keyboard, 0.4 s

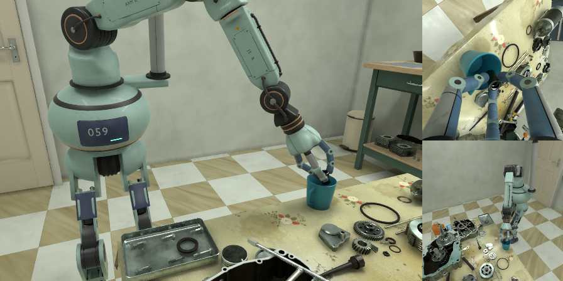R 308 369 716, 56 82 -13, 57 -49 -66, 21, tips 0 -16 146, 17 10 147, -17 10 147. Camera 474, 0 36 93, 100 0 0

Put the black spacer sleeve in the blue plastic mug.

> a70 r11 s32 k1 q2 j7 z14 thumb 0 -9 0 index 5 3 0 middle -5 3 0
